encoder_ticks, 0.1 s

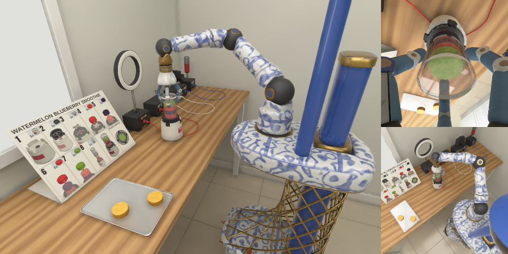R joints 38 58 83 90 -58 85 -130, 545 74 196, 0 -1 -100, -100 2 0, 64, tips 0 -38 146, 36 22 146, -34 19 146. Torso joints 583. Base. Camera 2 920 585, 40 -79 -47, -90 -44 -3
2476,2706,2997,3072,1389,3016,571,64,0,-38,146,36,22,146,-34,19,146,583,0,0,2048

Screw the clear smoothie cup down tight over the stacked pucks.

2476,2703,2995,3071,1392,3015,586,49,0,-8,134,-3,-1,126,3,-2,126,583,0,0,2048
